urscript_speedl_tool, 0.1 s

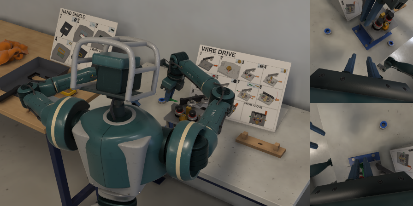R -9 1120 1709, -25 95 18, 59 0 81, 12. L -144 1113 1679, 57 82 8, 14 -1 -99, 32. Base. Camera 1268, -3 56 83, 100 6 0

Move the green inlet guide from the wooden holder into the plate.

speedl(in_tool([0.081, 0.009, 0.048, 0.00, 0.00, 0.00]), a=5) # right
rq_move(254) # right
speedl(in_tool([0.000, 0.000, 0.000, 0.00, 0.00, 0.00]), a=5) # left
rq_move(182) # left
set_base([0.000, 0.000, 0.00])
